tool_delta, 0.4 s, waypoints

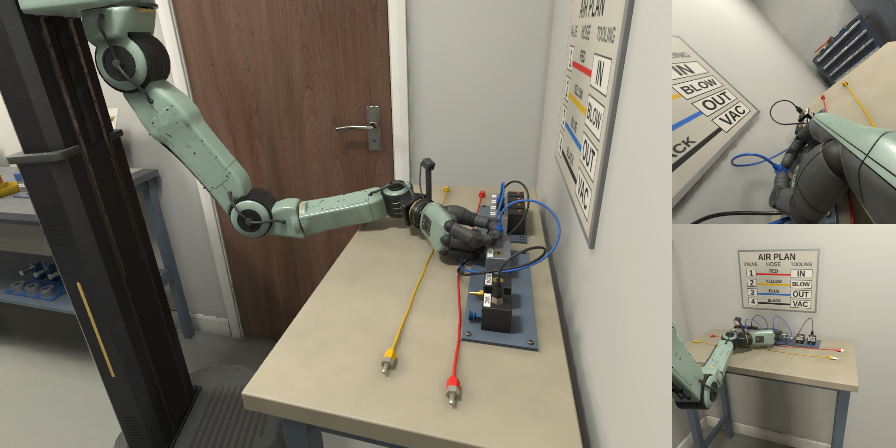R 274 356 714, 91 14 -40, -41 0 -91, 1, tips 24 41 129, 24 68 131, 8 54 75, -13 51 68. Camera 411, -4 39 92, 100 9 0

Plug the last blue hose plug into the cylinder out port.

R499500498500500500503t500498500i500502500m500500500
